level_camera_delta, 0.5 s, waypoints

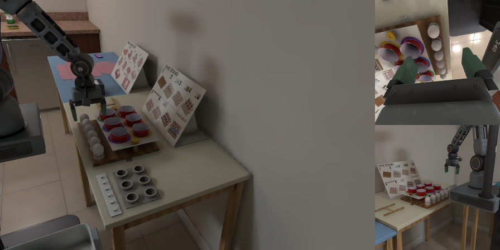R -342 484 902, 0 100 0, -88 0 -48, 94. Base. Camera 705, 3 49 87, 100 -6 0

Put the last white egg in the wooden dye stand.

done
